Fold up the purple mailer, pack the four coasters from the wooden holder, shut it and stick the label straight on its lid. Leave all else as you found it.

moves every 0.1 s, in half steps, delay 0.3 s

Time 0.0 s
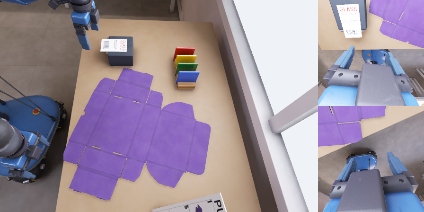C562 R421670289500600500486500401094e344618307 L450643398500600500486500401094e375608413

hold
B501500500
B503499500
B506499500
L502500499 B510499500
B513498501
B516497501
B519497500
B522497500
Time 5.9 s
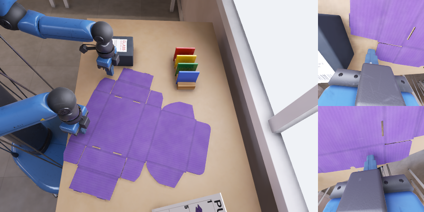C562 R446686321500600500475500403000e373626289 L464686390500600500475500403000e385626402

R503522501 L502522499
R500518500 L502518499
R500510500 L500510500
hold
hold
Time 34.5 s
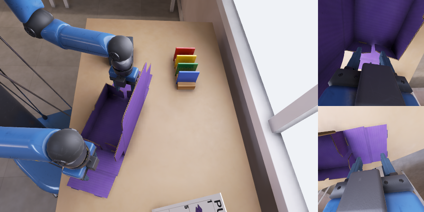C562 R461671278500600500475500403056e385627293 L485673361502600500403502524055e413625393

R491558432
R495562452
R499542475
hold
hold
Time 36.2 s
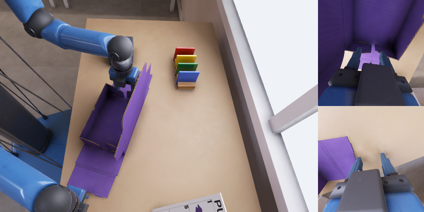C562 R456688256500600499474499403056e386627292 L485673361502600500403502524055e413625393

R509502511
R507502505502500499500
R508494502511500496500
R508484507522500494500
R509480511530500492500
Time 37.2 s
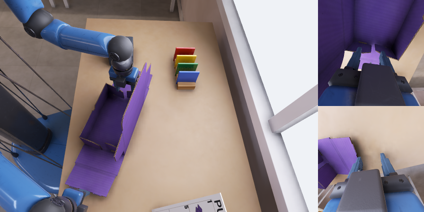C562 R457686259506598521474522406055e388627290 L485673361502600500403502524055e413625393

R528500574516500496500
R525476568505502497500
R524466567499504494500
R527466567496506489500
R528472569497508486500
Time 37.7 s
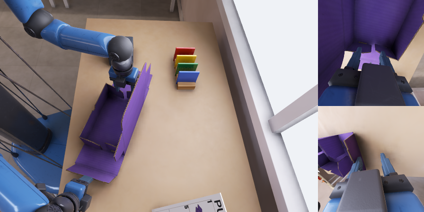C562 R462682275513588545477547415056e387627291 L485673360502600500403502524055e413625393

R526478570497510486500
R526484570494508485500
R527490572492506486500
R527496572489508485500
R526500566486508487500
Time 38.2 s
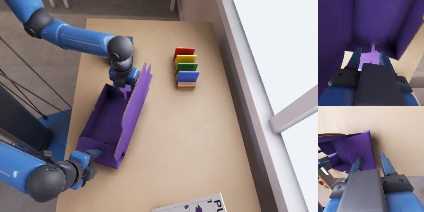C562 R467673294527588540476546415056e376627296 L485673360502600500403502524055e413625393

R518502540491504492500
hold
R507504500
hold
hold
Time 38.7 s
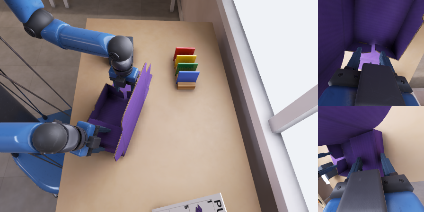C562 R471671309539587530476541412056e370626294 L485673360502600499403502524055e413625393

hold
R509512499485504497500
R512518498471506494500
R514518497467506491500
R517518493466506489500
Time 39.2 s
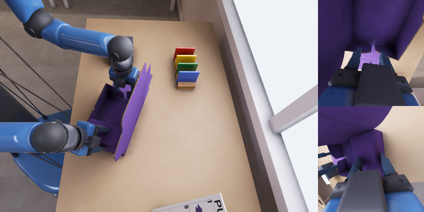C562 R471672309540588526475537410056e369626294 L485673360502600500403502524055e413625393

R517520490465504490500
R517522486466504489500
R522534478470502487500
R521546472475502489463 L502534503
R516542479484502493500 L501516502
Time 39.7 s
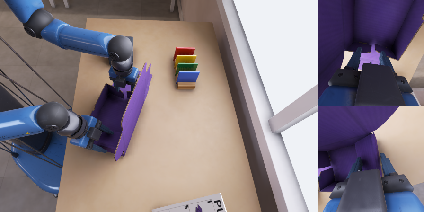C562 R473676307549587498474513404056e368626291 L485673360502600499403502524055e413625393

R509528492 L502500499
R504514500 L502496499
R500504500
hold
hold
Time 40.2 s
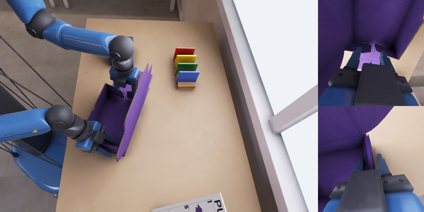C562 R477684303555582485473500404024e368626289 L486672360500600500403500524058e413625393

hold
R502502499498500501490
R502502499498500501490
R500502500500500500490
hold
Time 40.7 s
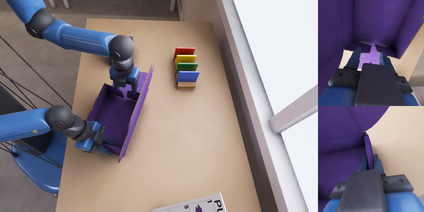C562 R476684303555582485474500404020e368626289 L485672360500600500403500524057e413625393

R500500500498500501491
R500502500498500501493
R501502502500502500493
R501500502500502500493
R502502499
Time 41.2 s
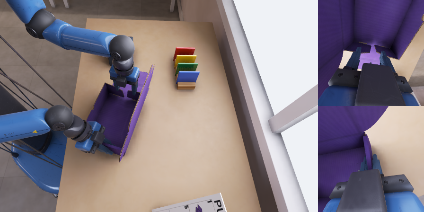C562 R476684303555582485474500403013e368626289 L486672360500600500403500524058e413625393

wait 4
R500512500500500500508
R500524500
R500536500
R499546498
R499544498500502500508
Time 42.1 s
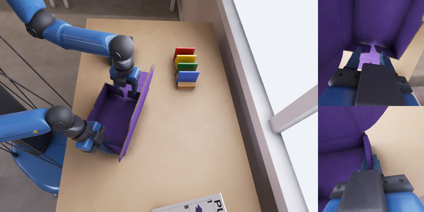C562 R476684303555582485474500404013e368626289 L485672360500600500403500524058e413625393

hold
hold
hold
hold
hold
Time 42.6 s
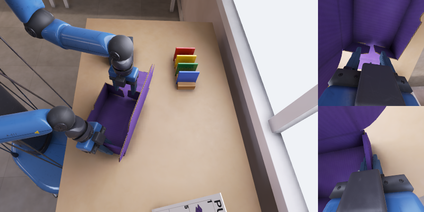C562 R476686303553583486474501404014e369626290 L485672360500600500403500524057e413625393

R502534496497500495518
hold
hold
hold
hold
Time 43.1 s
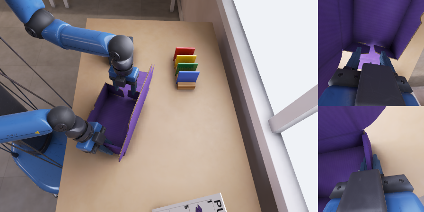C562 R476686303553584486474501404014e369626290 L485672360500600500403500524057e413625393

hold
R503532489485502495500
R502530483471502498500
R502528483469502499500
R502530487
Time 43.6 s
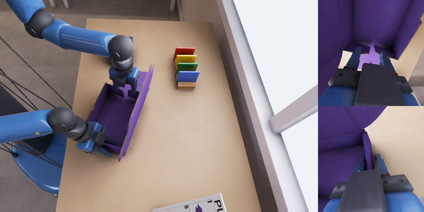C562 R476686304552584488475502403032e369626290 L485672360500600500403500524058e413625393

R504524495498504489500
R506516503515504487500
R506510506517504486500
hold
hold
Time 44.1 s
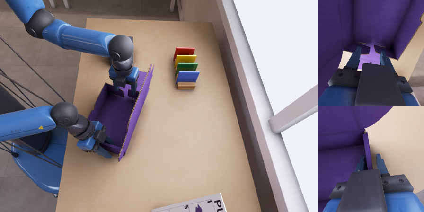C562 R476686302551584481475493403032e370626290 L485672360500600500403500524057e413625393

R502514496
hold
R502514496498502497468 L505496509500492500500
L507484521500478500500
L509480532500468500500
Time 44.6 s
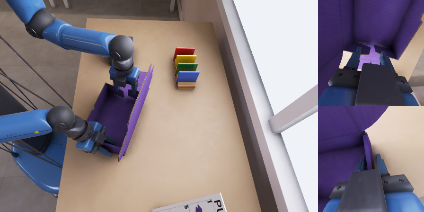C562 R476686303554583486474500403032e369626290 L485672360500600500403500524058e413625393

L510488538500466500500
L510496542501466502500
L511500544501466502500
L511502544500466500500
L510504542500466500500
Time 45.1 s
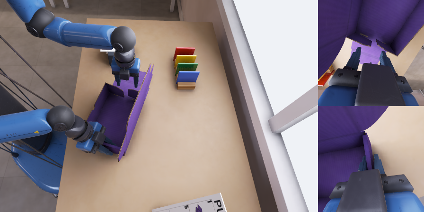C562 R476686303554583486474500404014e369626290 L487668368500600500400500500058e413625395

L510504542500466500500
L512506541500466500500
L512510541502466499500
L514512540503466501500
L514514540501466502500
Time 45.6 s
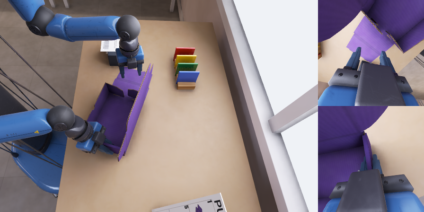C562 R476686303554583485474500404013e369626290 L489669380500600499406500467058e413625397

L514516540500466500500
L513518539500466500500
L513520539500466500500
L515520538500466500500
L515520538500466500500
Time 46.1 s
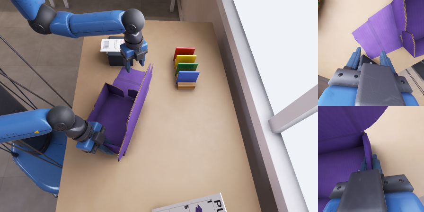C562 R476686303554583485474500404013e369626290 L492672392500600500421500438058e414625399

L515520538502466499500
L515522538502466499500
L514522536501466502500
L513524534501466502500
L511532528500468500500
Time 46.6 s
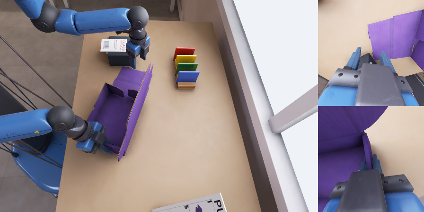C562 R476686303554583485474500404013e369626290 L495677402500600500443500418058e416625401

L509542520500474500500
L507542512502482499500
L503534505
L500522496
L499508487
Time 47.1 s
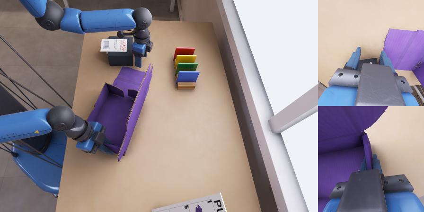C562 R476686303554583485474500403013e369626290 L498685410500600500471499404058e419624403

L498502485
L499502491
L500496493492500502500
L499488491482500505500
L498482488473500509500
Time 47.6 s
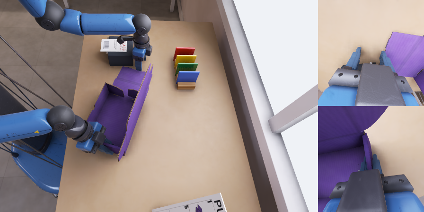C562 R476686303554583485474500403013e369626290 L498690409500600501474501403057e418624402

L497480483467500510500
L495476475465502511500
L493472467463502512500
L488484454465500511500
L481508435468500509500
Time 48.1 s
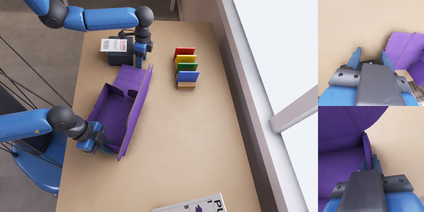C562 R476686303554583485474500404013e369626290 L497686408495598480475479405056e423623406

L477510423478500506500
L483484429490500503500
L484466431496498498500
L481464430497496490500
L481466430494492485500
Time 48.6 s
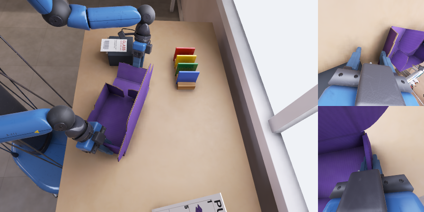C562 R476686303554583485473500404013e369626290 L494683394489589456477454414056e422623405

L483472429494492485500
L483478429496492484500
L483484429497492483500
L482492428500492484500
L482498428505492481500
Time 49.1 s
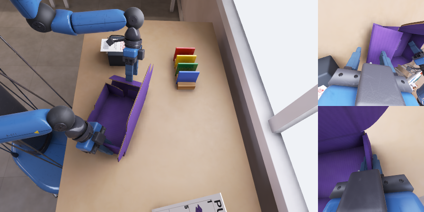C562 R476686303554583485474500404013e369626290 L488674375501588452477454414057e407626401

L487500445504494484500
L495500475
L502500496499500498500
hold
hold
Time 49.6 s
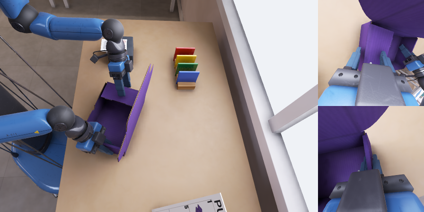C562 R476686303554583485474500404013e369626290 L484671358518587455476459412058e396627401

hold
L506510499512496489500
L509514499521492476500
L509516499522492474500
L513516502522494474500
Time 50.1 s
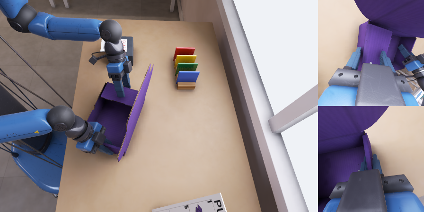C562 R476686303554583485474500404013e369626290 L484671358518587454476459412058e396627401

L516518504524496473500
L520520507524496473500
L525534511520498475500
L528544516516498475461
L520540514
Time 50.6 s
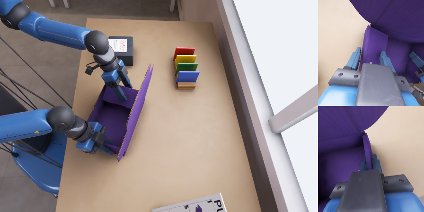C562 R476686303554583485474500404013e369626290 L487676358544587477475487404058e388627404

L509526504502500496500
L503514501502500499500
L503506501
L503504505503500501467
hold
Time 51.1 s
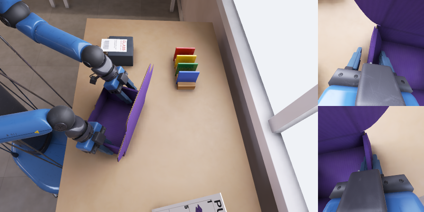C562 R476686303554583485473500404013e369626290 L491684361555582485475500403047e387627405

hold
hold
hold
L502508499503498501497
L501518497
